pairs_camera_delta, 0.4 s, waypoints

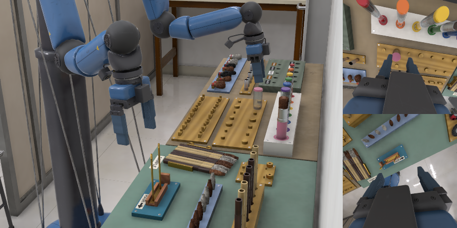R -81 40 1199, 12 94 32, -56 34 -76, 94. L 305 -129 1769, 19 92 33, -30 38 -88, 41. Base. Camera 704, -2 -92 -39

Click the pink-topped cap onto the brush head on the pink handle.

R: position x=+0 y=+1 z=+0 | L: position x=+1 y=+19 z=+20 rotation rx=+0.1 ry=-0.4 rz=-1.1 | base forward=+0 left=+0 turn_left=+0.0
